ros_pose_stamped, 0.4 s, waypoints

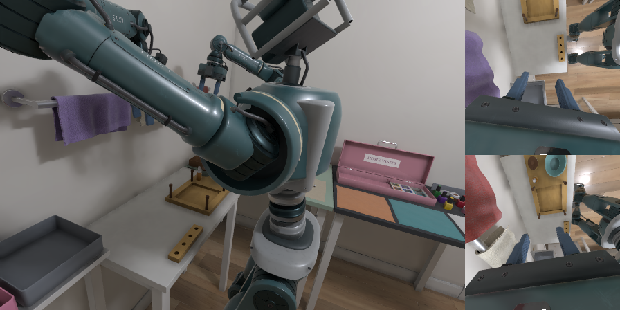R 411 -309 463, 7 19 -98, -99 -7 -9, 55. L 376 111 442, 5 -19 -98, -94 31 -11, 55. Base. Camera -58 582 586, 32 -88 -36, -92 -38 10
right_pose: {position: {x: 0.4109, y: -0.3090, z: 0.4628}, orientation: {x: -0.729, y: 0.676, z: 0.039, w: 0.097}}
right_gripper: {position: 0.0548}
left_pose: {position: {x: 0.3760, y: 0.1111, z: 0.4415}, orientation: {x: 0.579, y: -0.809, z: 0.091, w: 0.035}}
left_gripper: {position: 0.0548}
base: {forward: 0.0000, left: 0.0000, turn_left: 0.000}

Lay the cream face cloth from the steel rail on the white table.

right_pose: {position: {x: 0.4708, y: -0.2712, z: 0.5347}, orientation: {x: -0.705, y: 0.689, z: 0.103, w: 0.137}}
left_pose: {position: {x: 0.4244, y: -0.0071, z: 0.5150}, orientation: {x: 0.696, y: -0.702, z: 0.128, w: 0.075}}
base: {forward: -0.0002, left: 0.0000, turn_left: 0.000}
